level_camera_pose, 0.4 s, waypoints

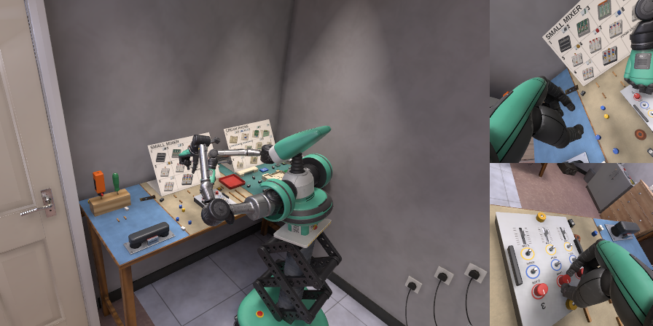R -112 1009 1580, -2 100 -1, -9 -1 -100, 5, tips 15 33 124, 16 62 126, 6 44 67, -10 42 59, -21 40 54. L -200 776 1418, 0 100 0, 66 0 -75, 14, tips 15 -26 124, 15 -68 125, 6 -44 74, -10 -40 66, -21 -39 59. Base. Camera 1065, 4 45 89, 100 -8 0
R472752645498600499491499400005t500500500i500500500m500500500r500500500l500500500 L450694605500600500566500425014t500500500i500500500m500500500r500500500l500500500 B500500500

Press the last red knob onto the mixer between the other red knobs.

R472750645498600499491498400009t500496500i500503499m500500501r500500501l501500501 L444710611500600500538500407014
